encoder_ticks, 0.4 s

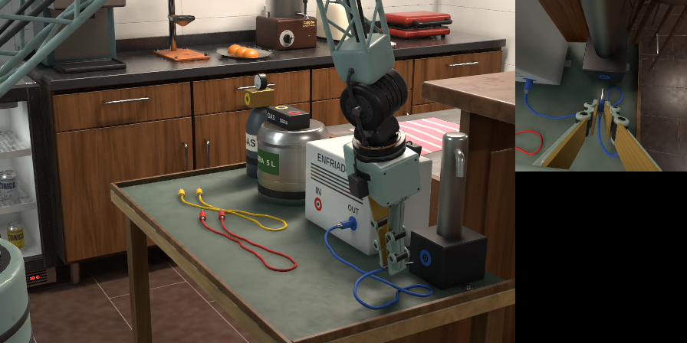R joints 1 46 115 68 9 -66, 812 31 68, 26 14 -96, -2 -99 -15, 14. Torso joints 160. Camera -10 -1033 651, 43 85 -30, 89 -46 -1
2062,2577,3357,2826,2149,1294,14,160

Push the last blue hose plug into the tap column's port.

2061,2580,3344,2834,2146,1286,0,160
